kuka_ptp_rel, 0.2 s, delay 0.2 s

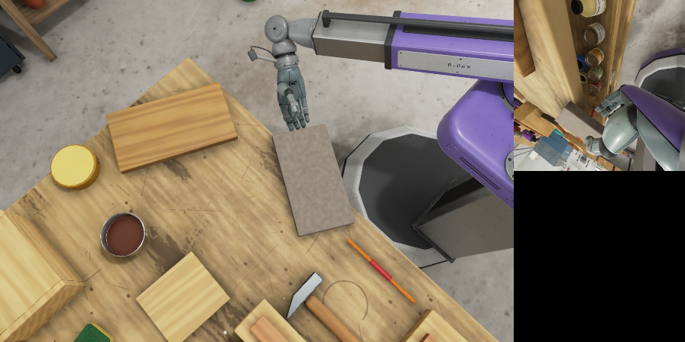R joints -25 72 153 55 -110 58, 418 388 14, -82 52 23, -19 13 -97, 48, tips 15 16 122, 21 79 123, 4 79 123, -12 80 120, -28 82 106. Torso joints 676. Camera 186 768 999, 19 -21 -96, -71 -70 1

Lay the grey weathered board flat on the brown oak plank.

PTP_REL {A1 -0.01, A2 -0.01, A3 0.4, A4 0.03, A5 -0.19, A6 0.04}
GRIP(47.9)
